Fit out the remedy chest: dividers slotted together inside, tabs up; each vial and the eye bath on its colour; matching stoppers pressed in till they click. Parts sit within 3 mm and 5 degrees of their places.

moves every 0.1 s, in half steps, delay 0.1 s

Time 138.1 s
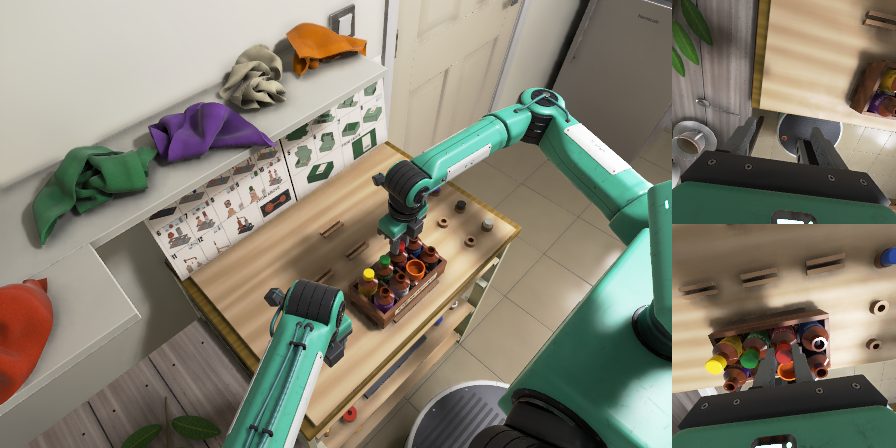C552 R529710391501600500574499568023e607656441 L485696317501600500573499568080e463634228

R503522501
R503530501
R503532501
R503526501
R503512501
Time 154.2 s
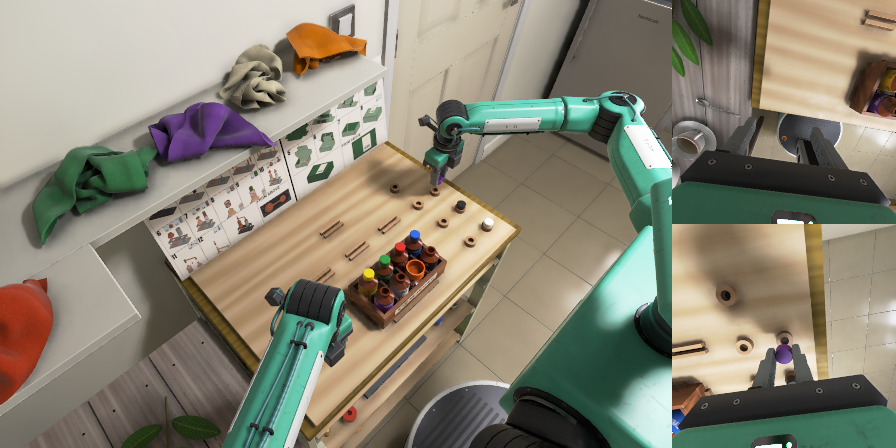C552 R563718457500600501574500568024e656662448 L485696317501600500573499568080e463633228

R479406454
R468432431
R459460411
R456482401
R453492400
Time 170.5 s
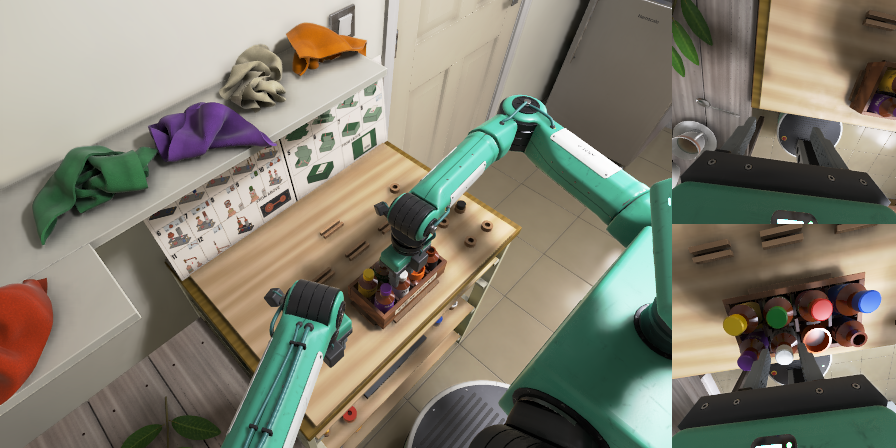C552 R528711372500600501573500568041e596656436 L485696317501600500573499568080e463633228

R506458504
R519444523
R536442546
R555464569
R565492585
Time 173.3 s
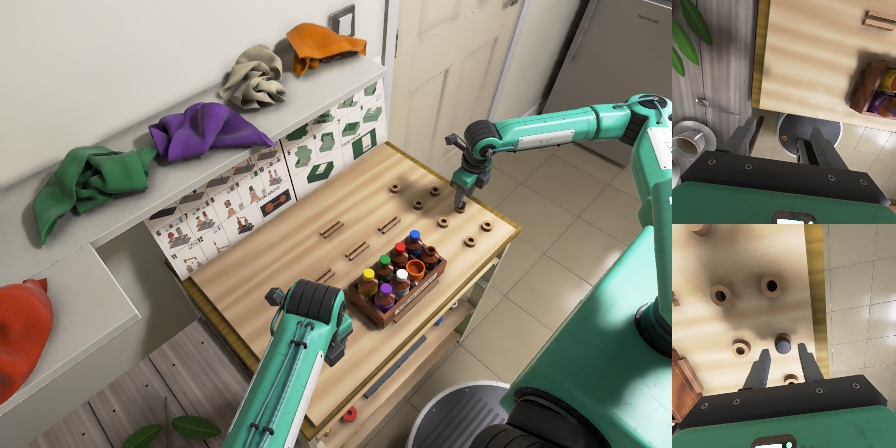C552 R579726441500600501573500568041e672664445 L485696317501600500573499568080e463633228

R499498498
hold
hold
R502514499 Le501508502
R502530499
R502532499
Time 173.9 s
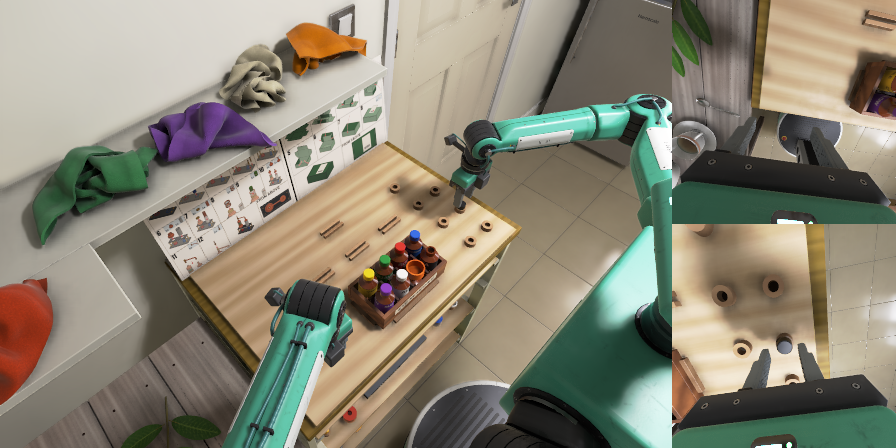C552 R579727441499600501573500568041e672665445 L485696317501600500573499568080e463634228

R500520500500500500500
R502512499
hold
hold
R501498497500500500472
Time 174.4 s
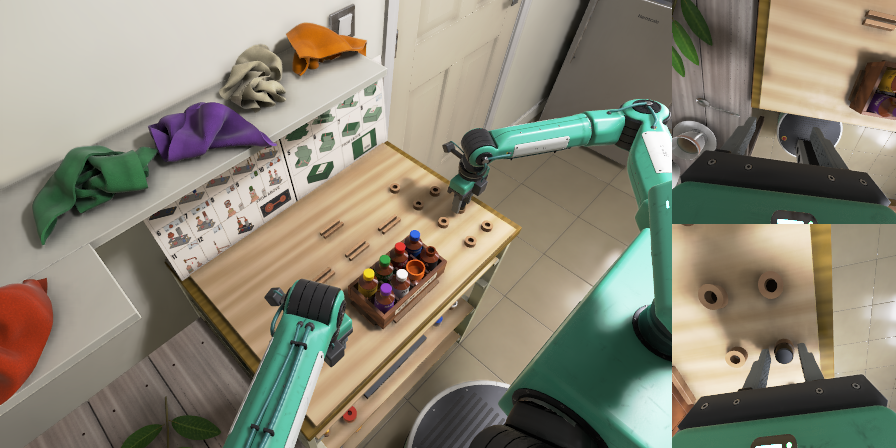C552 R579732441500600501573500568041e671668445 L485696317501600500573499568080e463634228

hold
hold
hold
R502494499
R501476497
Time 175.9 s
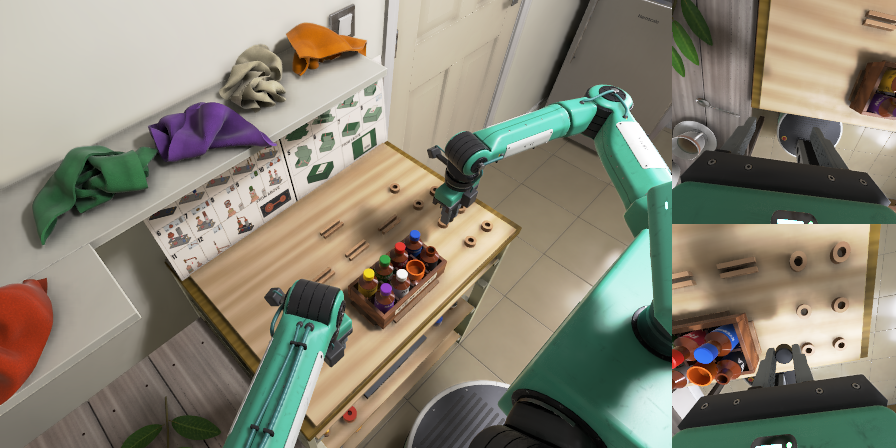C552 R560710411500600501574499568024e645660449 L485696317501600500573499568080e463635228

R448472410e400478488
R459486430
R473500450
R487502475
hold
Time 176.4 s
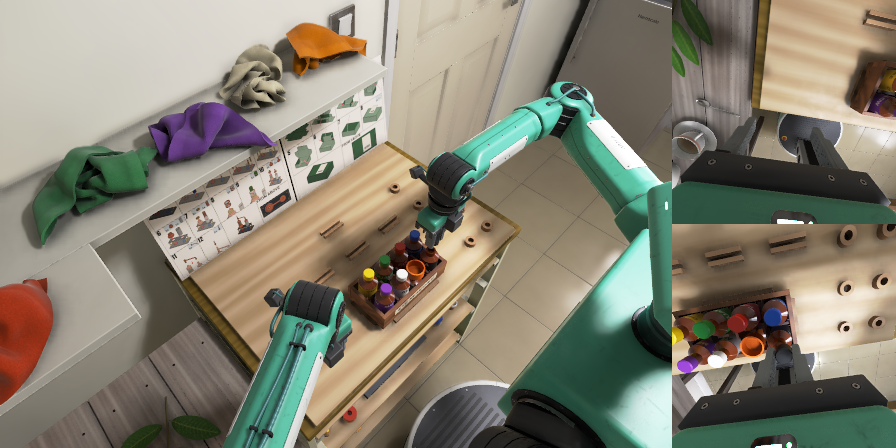C552 R548705390500600501573499568024e622656446 L485696317501600500573499568080e463634228

hold
hold
hold
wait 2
R504498501
R505498502
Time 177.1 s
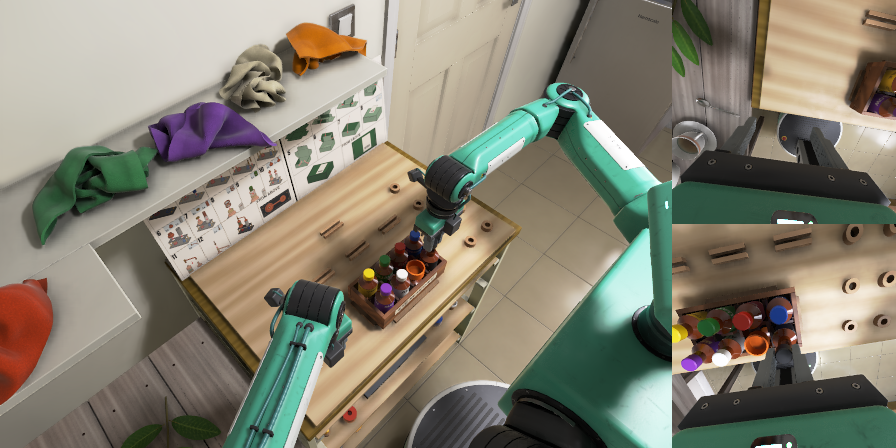C552 R547705390500600501573500568024e621656446 L485696317501600500573499568080e463634227

hold
hold
hold
R502510499
R502520499
R504522499
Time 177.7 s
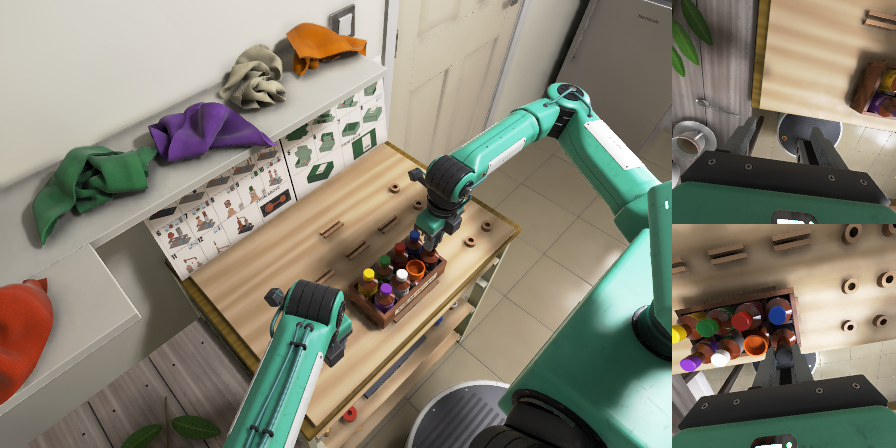C552 R548707390500600501573499568024e621657446 L485696317501600500573499568080e463634227

R504518499
R502518499
R502522499
R502524499
R502532499
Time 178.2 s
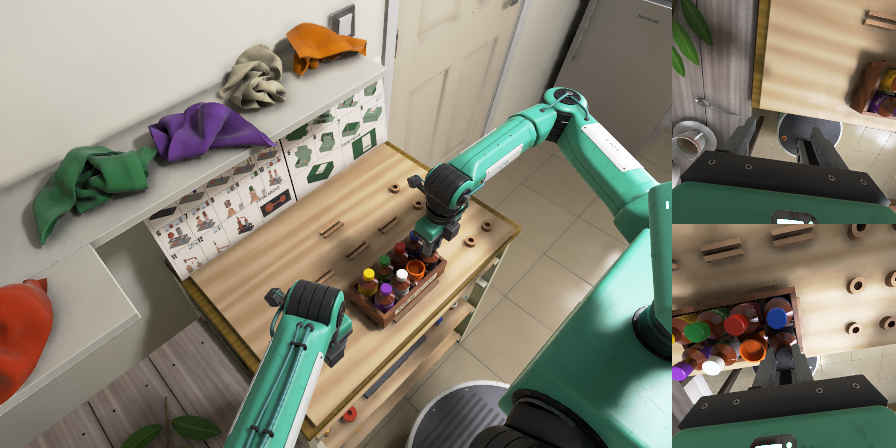C552 R548711390499600501574500568024e622659446 L486696317501600500573499568080e463634228

hold
hold
R504512501
R504498501
R502490499
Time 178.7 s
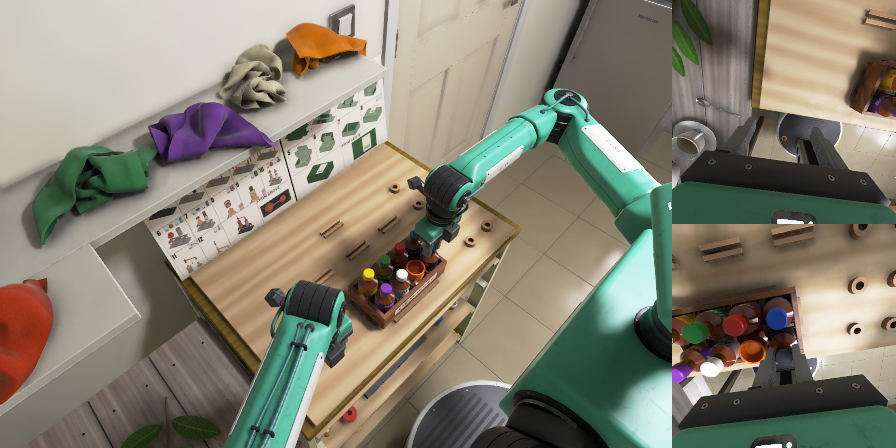C552 R548712390499600501573500568024e622660446 L485696317501600500573499568080e463634228

R504486499
R504486499
R504492499
hold
hold
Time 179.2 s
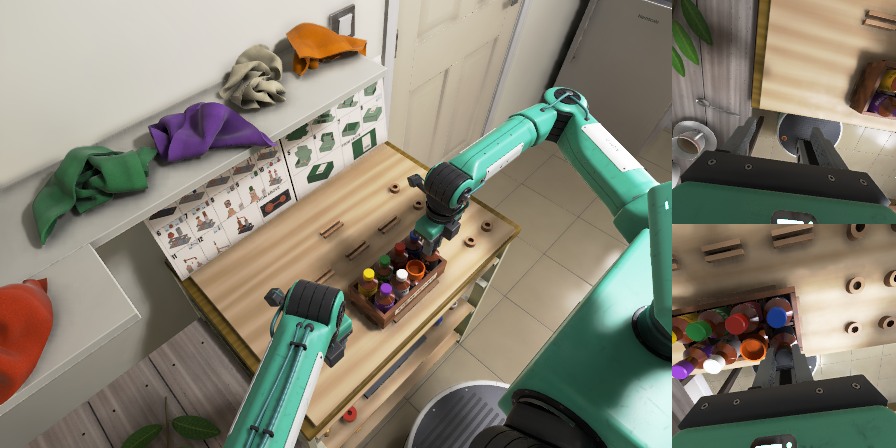C552 R548710390500600501573499568024e621659446 L485696317501600500573499568080e463634227

hold
hold
R502506499
R502512499500500500517
R504510499
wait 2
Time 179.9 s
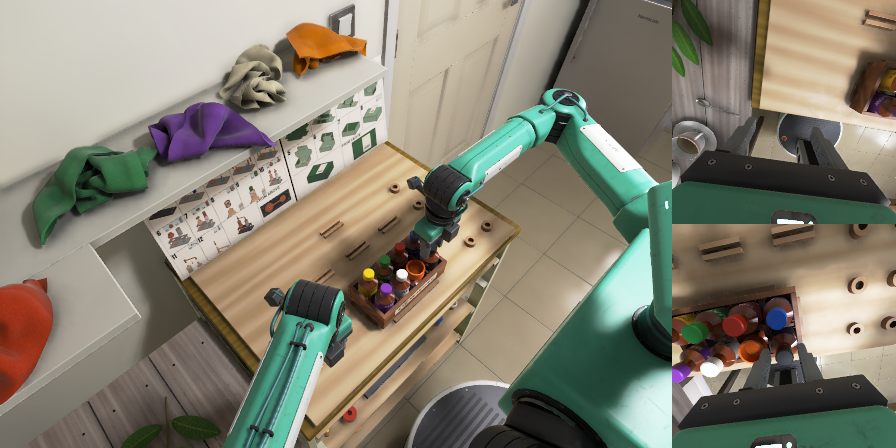C552 R548712390500600501573499568041e621660446 L485696317501600500573499568080e463634227

R503496501
R503480501
R504458501500500500540
R514434508e513462502
R528422519e534456505
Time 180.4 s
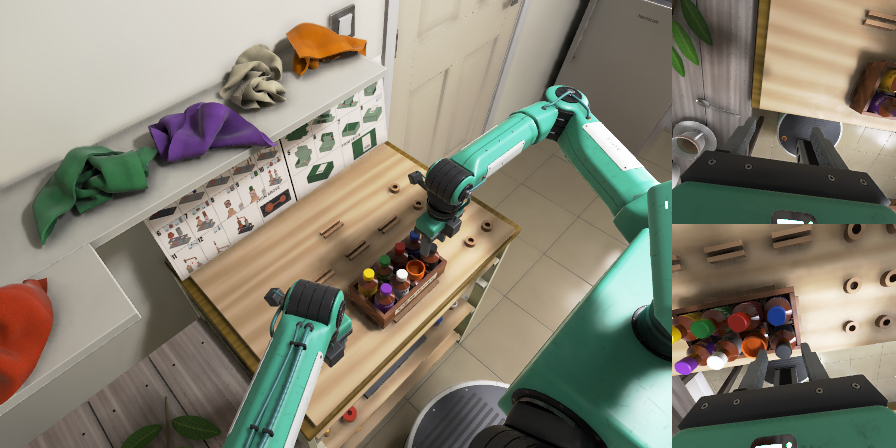C552 R548706390500600501573499568060e622658446 L485696317501600500573499568080e463634227

R551434535e563466509
R574458550
R583478559
R583494559
R568500547
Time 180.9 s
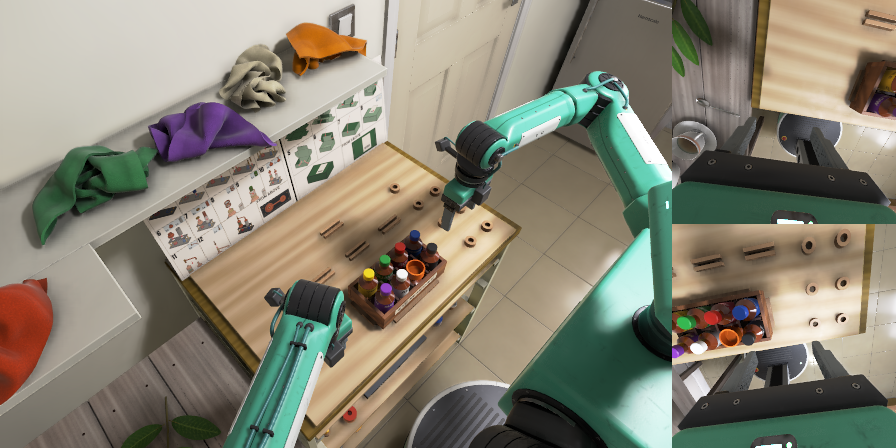C552 R564694402500600501573500568081e641651448 L485696317501600500573499568080e463634227

R548500532
R524500515
R508500505
hold
hold
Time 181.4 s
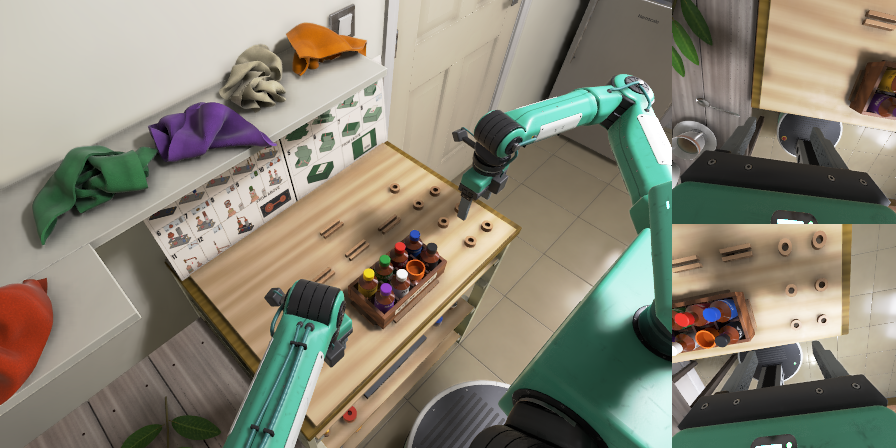C552 R572694408500600501573500568081e655653448 L485696317501600500573499568080e463634227

hold
hold
hold
R501498497
hold
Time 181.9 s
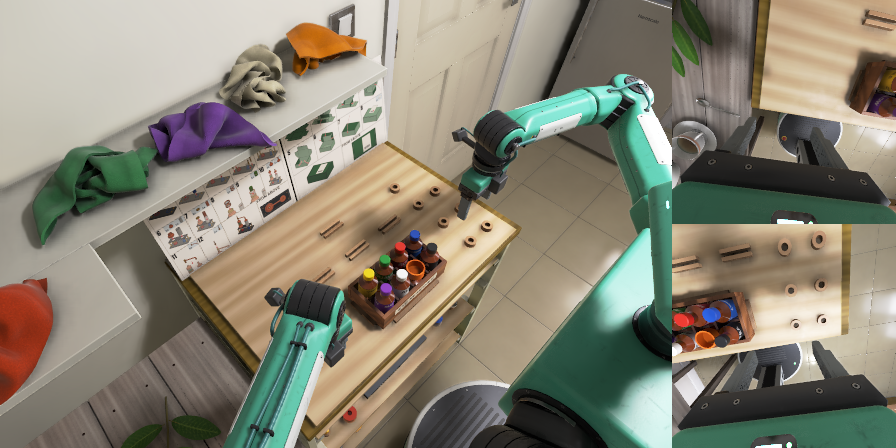C552 R572694408500600501573499568081e655653448 L485696317501600500573499568080e463634228

hold
hold
hold
hold
hold
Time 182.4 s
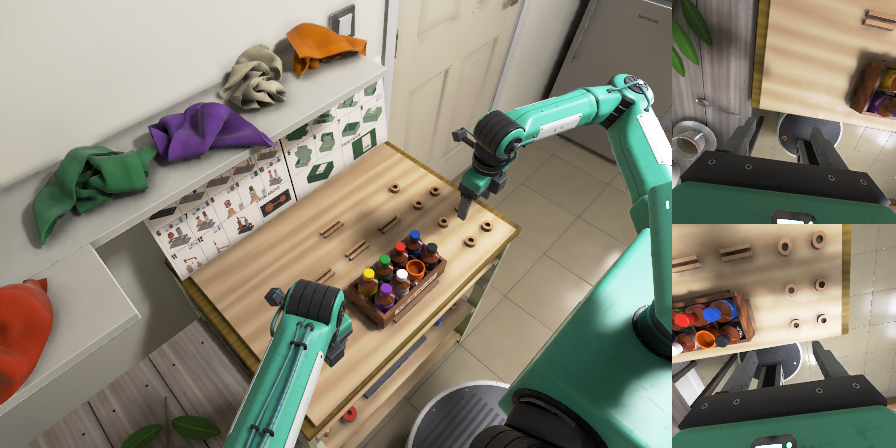C552 R572694408500600501573499568081e655653448 L485696317501600500573499568080e463634228

done
